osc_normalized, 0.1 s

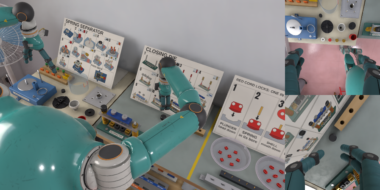R 560 -153 911, -1 0 -100, -77 -63 0, 36, tips 0 -27 145, 12 26 146, -12 26 147. L 309 321 1128, 0 0 -100, 0 -100 0, 126, tips 0 75 145, 12 -74 147, -12 -74 147. Base. Camera -233 -458 1794, 63 33 -70, 49 -87 3

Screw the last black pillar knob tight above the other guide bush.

[0.019, -0.022, -0.108, 0.002, -0.007, -0.070, 0.43, 0.000, 0.000, 0.000, 0.000, 0.000, 0.000, 0.000, 0.000, 0.000, 0.000, 0.000, 0.000, 0.000, 0.000, 0.000, -1.00, 0.000, 0.000, 0.000, 0.000, 0.000, 0.000, 0.000, 0.000, 0.000, 0.000, 0.000, 0.000]
